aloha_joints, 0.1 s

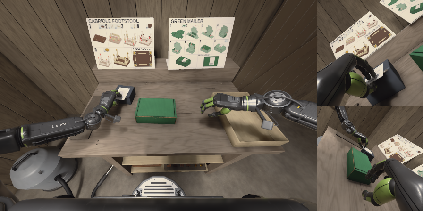R joints 110 84 -122 116 -35 35 109, 404 -230 1007, 17 39 -91, 36 83 43, 26, tips 15 26 124, 24 68 126, 6 67 125, -10 40 66, -22 39 59. L joints 65 64 -97 111 -37 -45 115, 565 245 942, 71 -11 -70, -69 12 -72, 11, tips 15 -33 124, 23 -58 125, 6 -61 125, -10 -40 66, -21 -39 60. Torso joints 438. Base. Head 0 49. Camera 100 -1 1405, 66 0 -75, 0 -100 0
[1.130, 1.112, -1.702, 1.941, -0.639, -0.782, 2.012, 0.12, 0.015, -0.033, 0.124, 0.023, -0.058, 0.125, 0.006, -0.061, 0.125, -0.010, -0.040, 0.066, -0.021, -0.039, 0.060, 1.915, 1.461, -2.135, 2.025, -0.608, 0.617, 1.897, 0.28, 0.015, 0.026, 0.124, 0.024, 0.068, 0.126, 0.006, 0.067, 0.125, -0.010, 0.040, 0.066, -0.022, 0.039, 0.059, 0.438, 0.000, 0.000, 0.000, -0.002, 0.851]

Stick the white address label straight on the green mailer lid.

[1.129, 1.116, -1.701, 1.943, -0.642, -0.782, 2.013, 0.04, 0.015, -0.037, 0.124, 0.023, -0.054, 0.125, 0.006, -0.056, 0.125, -0.010, -0.040, 0.067, -0.021, -0.039, 0.060, 1.915, 1.461, -2.135, 2.026, -0.608, 0.617, 1.898, 0.27, 0.015, 0.026, 0.124, 0.025, 0.068, 0.126, 0.006, 0.068, 0.125, -0.010, 0.040, 0.066, -0.021, 0.040, 0.059, 0.438, 0.000, 0.000, 0.000, 0.000, 0.848]
